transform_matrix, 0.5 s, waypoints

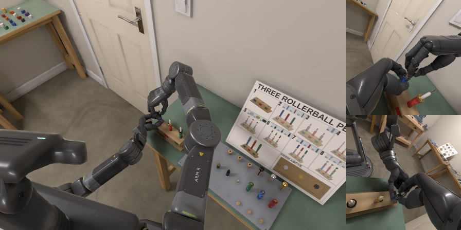R 565 6 102, 0 0 -100, -51 86 0, 7, tips 14 35 125, 25 57 126, 6 57 125, -10 41 66, -21 39 60. L 563 7 59, 73 -61 -30, -64 -77 0, 10, tips 15 -33 124, 23 -57 125, 6 -59 125, -10 -43 56, -22 -42 51. Base. Camera 17 -259 868, 57 21 -79, 29 -96 -5
right matrix: -0.859 -0.512 -0.003 0.565 -0.512 0.859 -0.002 0.006 0.004 0.000 -1.000 0.102; gripper: 0.007; thumb: 0.014 0.035 0.125; index: 0.025 0.057 0.126; middle: 0.006 0.057 0.125; ring: -0.010 0.041 0.066; little: -0.021 0.039 0.060
left matrix: 0.237 -0.640 0.731 0.563 -0.192 -0.768 -0.611 0.007 0.952 0.005 -0.305 0.059; gripper: 0.010; thumb: 0.015 -0.033 0.124; index: 0.023 -0.057 0.125; middle: 0.006 -0.059 0.125; ring: -0.010 -0.043 0.056; little: -0.022 -0.042 0.051
base: 0.000 0.000 0.000

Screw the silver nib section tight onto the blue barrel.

right matrix: -1.000 0.025 -0.001 0.566 0.025 1.000 -0.001 0.005 0.001 -0.001 -1.000 0.101; gripper: 0.000; thumb: 0.016 0.047 0.121; index: 0.023 0.049 0.124; middle: 0.006 0.050 0.123; ring: -0.010 0.041 0.063; little: -0.020 0.039 0.057
left matrix: 0.237 -0.641 0.731 0.562 -0.192 -0.768 -0.611 0.007 0.952 0.004 -0.305 0.059; gripper: 0.000; thumb: 0.016 -0.042 0.121; index: 0.022 -0.052 0.124; middle: 0.005 -0.052 0.122
